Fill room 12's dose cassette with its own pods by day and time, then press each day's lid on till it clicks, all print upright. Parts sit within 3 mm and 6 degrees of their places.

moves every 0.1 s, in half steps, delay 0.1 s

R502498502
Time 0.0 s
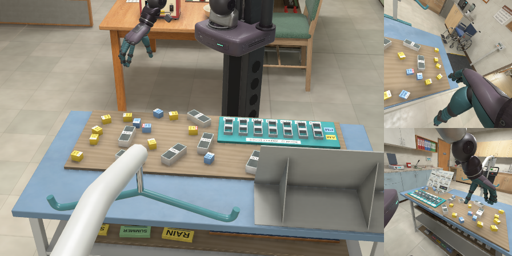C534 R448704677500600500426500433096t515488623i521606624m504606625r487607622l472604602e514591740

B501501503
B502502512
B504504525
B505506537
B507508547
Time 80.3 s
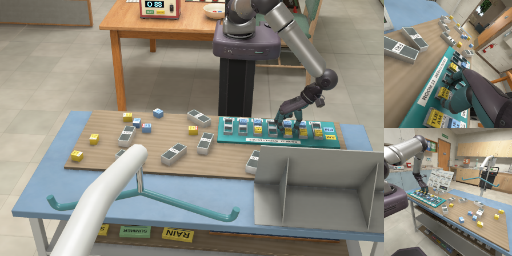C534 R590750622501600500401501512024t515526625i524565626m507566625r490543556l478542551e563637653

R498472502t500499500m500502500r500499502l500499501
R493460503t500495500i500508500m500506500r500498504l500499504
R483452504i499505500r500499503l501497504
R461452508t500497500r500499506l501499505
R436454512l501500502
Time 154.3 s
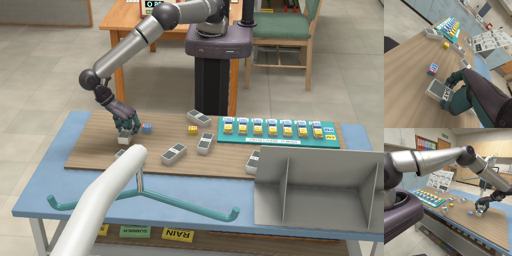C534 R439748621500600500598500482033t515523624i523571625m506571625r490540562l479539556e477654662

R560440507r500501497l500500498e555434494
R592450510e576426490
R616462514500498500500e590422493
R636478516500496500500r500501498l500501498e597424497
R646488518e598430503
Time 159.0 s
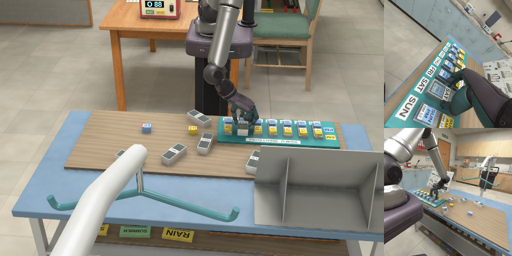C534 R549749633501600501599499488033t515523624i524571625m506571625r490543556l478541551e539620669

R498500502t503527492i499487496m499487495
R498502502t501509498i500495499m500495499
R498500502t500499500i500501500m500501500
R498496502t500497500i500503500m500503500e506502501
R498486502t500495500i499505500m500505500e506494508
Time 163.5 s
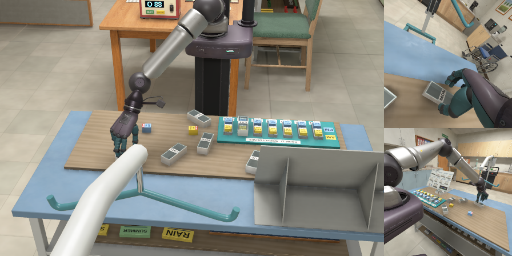C534 R445748585500600500452500412051t515514624i524580625m506580625r490541566l478539560e513644653

R502522500t500505500i500495500m500495500
R500512502t500504500i500495500m500495500
Rt500504500m500495500
Ri500496500m500495500
Rt500499500i500496500m500501500
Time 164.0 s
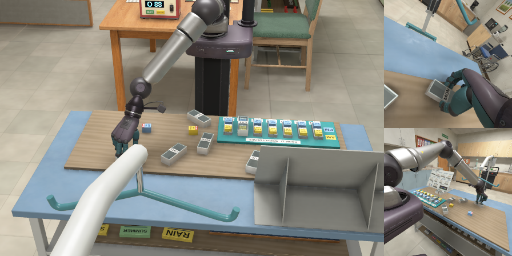C534 R445752585500600500452500412037t515520624i524572625m506572625r490541566l478539560e512646652

Rt500506499i500498500m500497499
R500498502t501520495i499493498m500491497r500500498l501501498
R500486502t503533490i498487496m499485495r500500497
R502470502t503535488i498484495m499484494l501501497
R507452504i498483495m499482493r500500497e521478507
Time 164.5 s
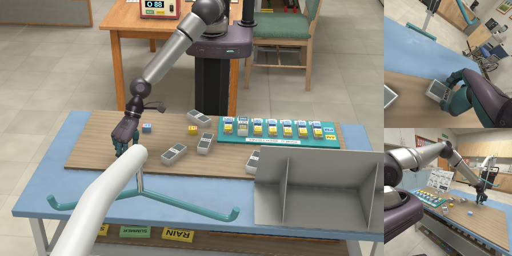C534 R445752585500600500452500412034t515522624i524571625m506571625r490541564l479540558e512646652

R517442508500502500500i498482495r500500497l500500498e533470509
R539438511500506500500l500500498e555462512
R562440516500512500500r500500497l500500498
R595450523500518500500
R622464532500524500500r500501497l500501498
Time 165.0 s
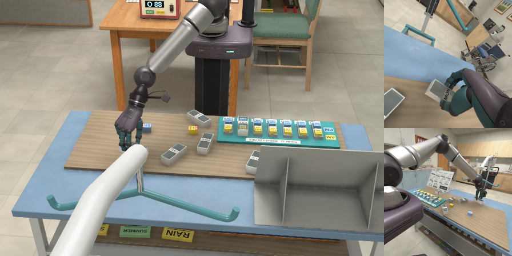C534 R451741586500600500449500414033t515522624i523570625m506571625r490540561l479540555e520639655

R644478536500528500500e656482535
R655490539500530500500e677508542
R661496540500532500500r500501498l500501498e693538552
R661498540502532500500e698562567
R661498542502532500500e693582582
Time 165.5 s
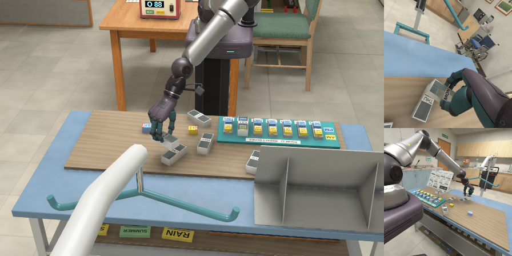C534 R480736593500600500433500425033t515522624i523570625m506570625r490542557l478541552e552635663

R659496542500532500500e677596595
R661498542500532500500e658600607
R661498540500532500500e634598614
R661498540500532500500e610592615
R659498540500532500500e586582610
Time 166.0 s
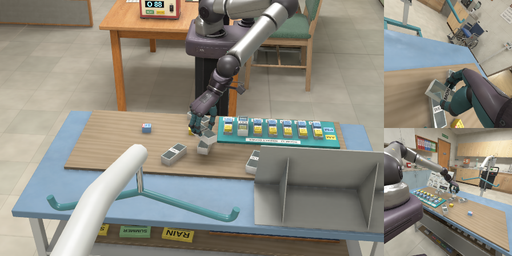C534 R514736601500600500418500442033t515522624i523570625m506570625r490542556l478542551e588653683

R659498540500532500500e566572599
R661498540500532500500e551562591
R661500540500532498500e538552578
R661500540500532498500
R661500540502532498500
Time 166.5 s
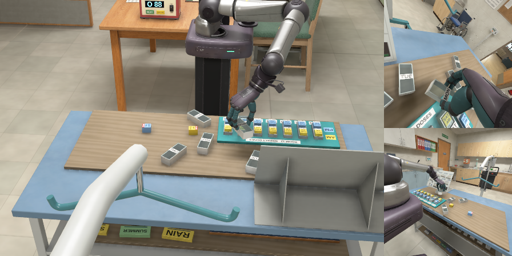C534 R548736609500600499407500462033t515522624i523570625m506570625r490542556l478542551e603668705

R661500540502532498500e511520533
R661500540502532498500e506520518
R661500540500532498500e503518505
R663500541500532498500e500512492
R659500540502532498500e494508474
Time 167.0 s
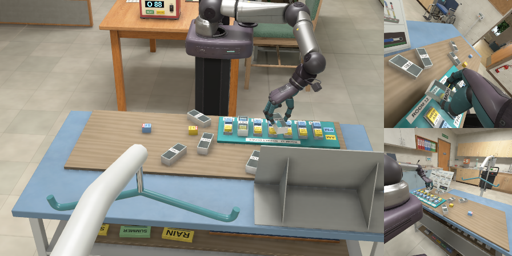C534 R582736618500600499401500485033t515522624i523570625m506570625r490542556l478542551e606673713

R651500538502530498500
R636504533502528498500
R607508526500522498500
R576514519501516496500
R542518512
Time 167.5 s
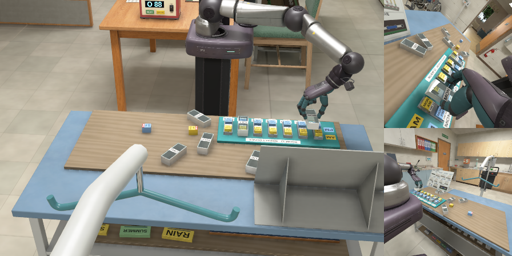C534 R613737625499600499400499506033t515522624i523570625m506570625r490542556l478542551e603675706

R519518506
R505514503
R502510502
hold
hold
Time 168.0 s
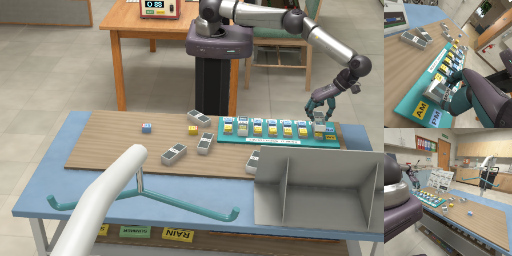C534 R618740626500600500400500510033t515522624i523570625m506570625r490542556l478542551e602676703

hold
hold
R498498502
hold
R496498501
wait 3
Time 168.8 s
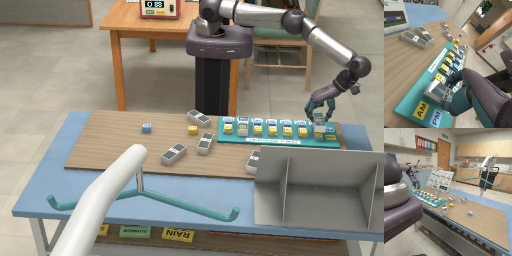C534 R618741626500600500400501510033t515522624i523570625m506570625r490542556l478542551e602676702

R496510499502500500500
R497522497
R497530497
R498530502502500500500
R497528503
R497526503
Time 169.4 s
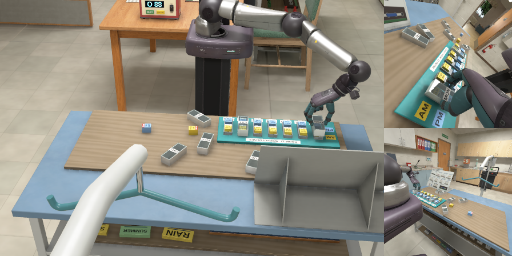C534 R618745626500600501400500510033t515522624i523570625m506570625r490542556l478542551e601678700

R498518502
hold
hold
hold
hold
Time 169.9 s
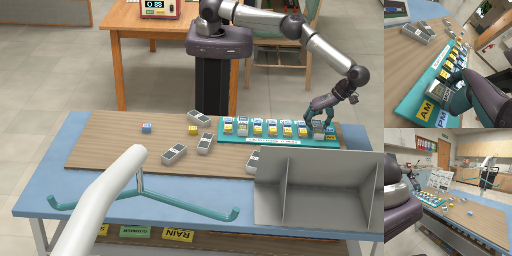C534 R618749626500600501400500510033t515522624i523570625m506570625r490542556l478542551e600680699

Rt501518496i499491498m500491497
R498500502t500501500i500499500m500499500
R498498502t500498500i500502500m500502500
R498496502t500497500i500504500m500504500
R499486504t500495500i500506500m500506500r500499502l500499501
R498474502t500498500i500504500m500503500l500500503
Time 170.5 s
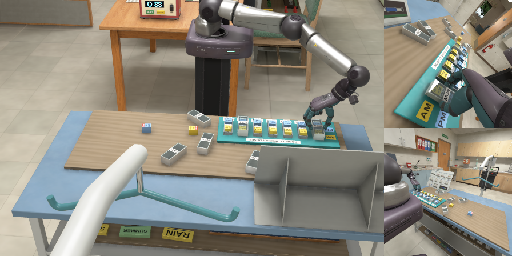C534 R618749626500600502400500510038t515519624i523573625m506573625r490542556l478542551e600680699

R494460499t500495500i500505500m500505500r500499506l501498505e502488502
R488452491500498500500m500504500l500499503
R473452475498494500500l501497504
R456460457498490500500r500500502l501499504
R433474434498486500500r500500502l501499503
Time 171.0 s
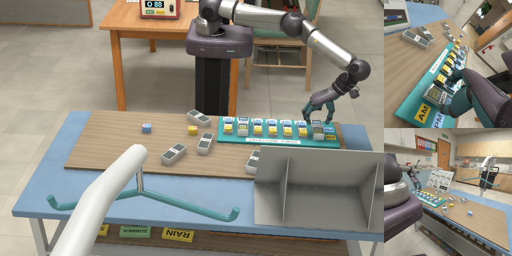C534 R616742624500600501400500508051t515513624i523579625m506580625r490541562l478540556e601677700

R415486415500484500500r500500502
R400494400500480500500r500500502l500500501e473506447
R391498392498478500500r500500502e470510444
R388506387498478500500e460514434
R388512387498478502500e452516432
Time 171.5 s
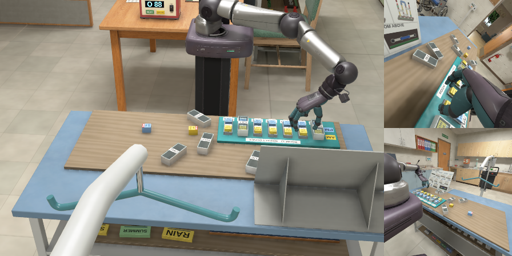C534 R599739606500600501400500496052t515513624i523579625m506580625r490541565l479539559e597676692

R395516392498478502500e448518431
R403520404498480500500
R423522425498484500500
R442522446498488500500
R468520470
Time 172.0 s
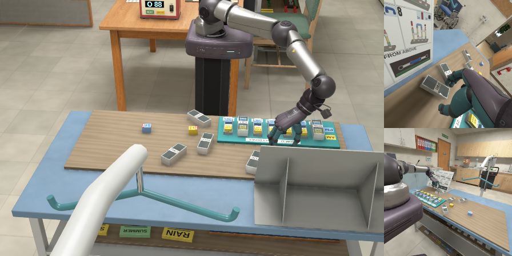C534 R578742584500600501402500482052t515513624i523579625m506580625r490541566l479539560e587679678

R485518486
R497514497
R498510502
hold
hold
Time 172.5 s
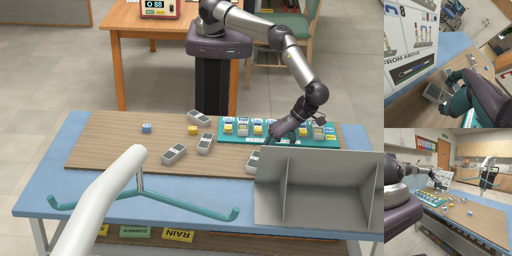C534 R575746580500600500402500478052t515513624i523579625m506580625r490541566l479539560e584681675

hold
R500516502
R500530502t500505500i500495500m500495500
R498534502
R500524502t500505500m500495500
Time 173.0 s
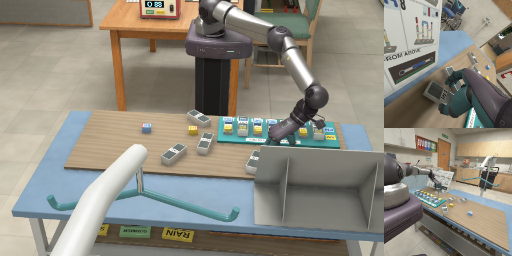C534 R575750580500600500402500479047t515515624i523577625m506578625r490541566l479539560e583683674

Rt500504500i500496500m500495500
Rt500504500i500496500m500495500
Rt500504500i500496500m500495500
Rt500499500i500496500m500498500
Rt501506499i500498500m500498499
R498496502t502520495i499493498m500492497r500500498l500501498
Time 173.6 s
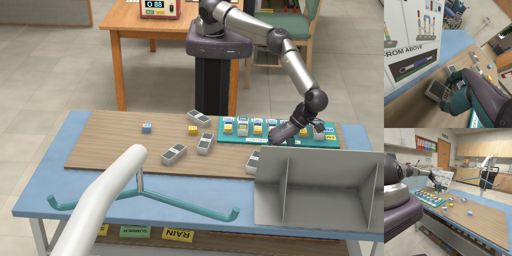C534 R575752580500600500402500479037t515519625i523571625m506571625r490541566l479539560e582684674

R498486502t503533490i499487497m500486495r500500497l501500497
R497470503t503535488i498484495m500484494l501500497
R497452505500496500500t503534488i498482495m499482493r500500497l501501497
R498442510500490500500r500500497l501500497
R496436516498478500500l500500498e545468547
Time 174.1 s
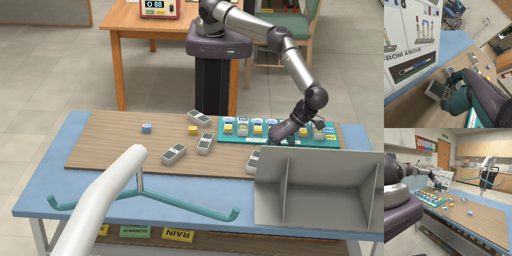C534 R574749580500600500402500478033t515523624i523571625m507571625r490540563l479539556e583682674

R494438525498466500500r500500497l500500498
R492448537500448500500
R489462547500432500500
R486478554500420500500r499501498l500501498e559442603
R483490560500414502500
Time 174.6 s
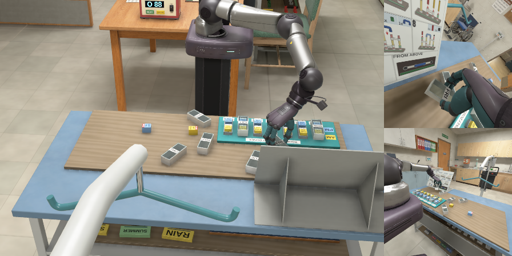C534 R574737585501600500412501452033t515523624i523571625m506570625r491540559l479540553e595673689

R480496561500412502500
R480498561498412502500r500501499l500501499
R483498558498416502500e466346515
R484500554498422502500e430330484
R488500546499432504500t502534488r500501499
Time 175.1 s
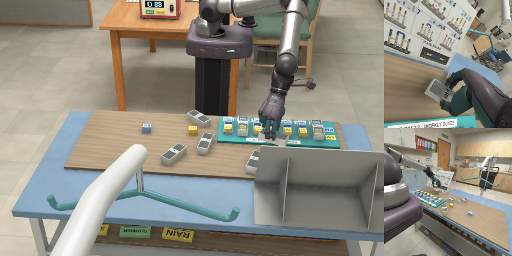C534 R571736596502600500457501410033t515523624i523571625m506570625r490542557l478541551e598650702

R490498537499446504500
R491496529500458502500
R492500525500466500500
R493498523500470500500
R495496523500470500500
